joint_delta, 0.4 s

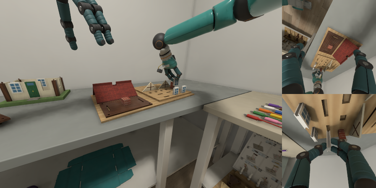R joints 55 103 -41 99 68 -95 37, 412 -630 98, -14 -59 -80, 96 -28 3, 7, tips 0 -13 145, 12 11 146, -12 10 146. L joints 141 29 -84 85 -65 73 95, 440 -160 238, 5 -25 -97, 99 17 0, 126, tips 0 75 145, 12 -74 147, -12 -74 147. Torso joints 379. Base. Head -46 18. Camera 159 -67 186, 66 -68 -31, -72 -70 0

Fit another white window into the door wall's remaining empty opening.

R645422482445520303575493t500506498i500497498m500495498 L495499498501498496500500 T503
